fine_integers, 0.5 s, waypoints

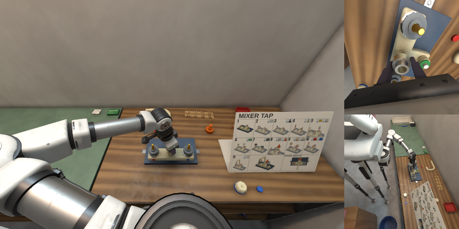R 570 87 900, 12 -13 -98, 75 66 0, 46. Base. Head 11 45. Camera 250 16 1446, 70 14 -70, 20 -98 0
56952,8727,90025,12232,27140,-1015,4563,0,0,0,1971,7786

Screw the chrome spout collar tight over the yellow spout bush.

57065,8741,88275,12221,27145,-1013,3564,1,1,0,1996,7782
